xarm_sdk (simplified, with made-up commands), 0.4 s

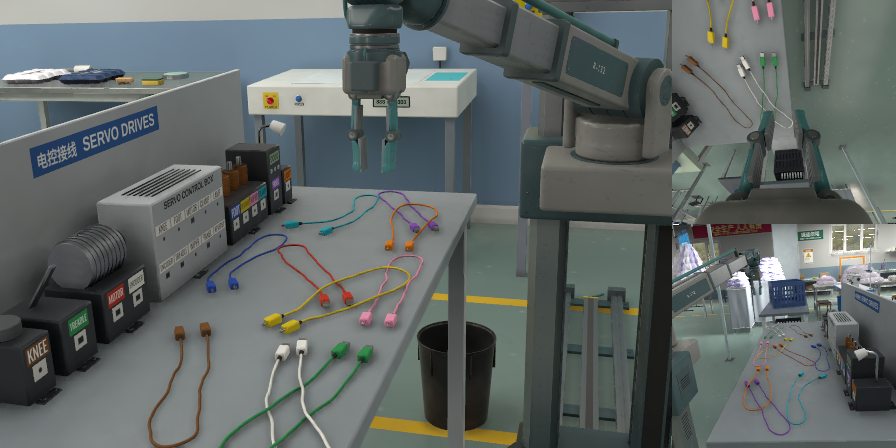R 672 -312 297, 8 -1 -100, 8 100 0, 26. Base. Camera 1686 -49 537, -91 -29 -30, -29 96 -4
arm.set_servo_cartesian([672.2, -311.9, 297.3, 180.0, 4.4, 175.6])
arm.set_gripper_position(227)
base.move(0.0, 0.0, 0.0)

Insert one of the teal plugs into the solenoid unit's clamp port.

arm.set_servo_cartesian([567.7, -356.5, 259.3, 180.2, 7.8, 171.7])
